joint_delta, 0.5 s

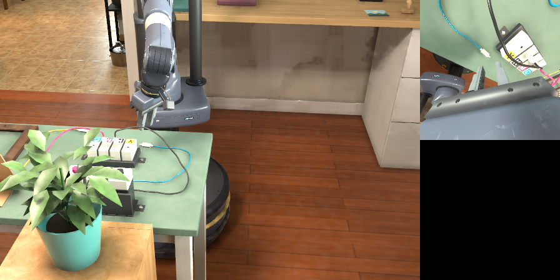R joints 5 44 51 -13 97 -48, 571 -96 92, -22 -20 -95, 68 -73 0, 26. Torso joints 326. Base. Camera 1804 -137 802, -83 16 -53, 18 98 0

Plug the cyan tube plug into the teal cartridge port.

R380553539295519427500 B500500500
